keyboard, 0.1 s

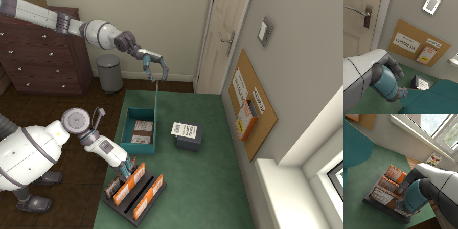R -144 716 395, 9 99 -6, 84 -11 -53, 20, tips 22 38 153, 30 79 154, 6 78 154. L -27 617 857, 28 57 -77, -94 0 -34, 31, tips 22 -32 153, 30 -83 154, 6 -83 155. Base. Camera 1570, 5 71 70, 100 -7 0

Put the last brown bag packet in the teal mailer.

R> f5 x5 thumb 0 5 -2 index 0 -3 -1 middle 0 -2 -1
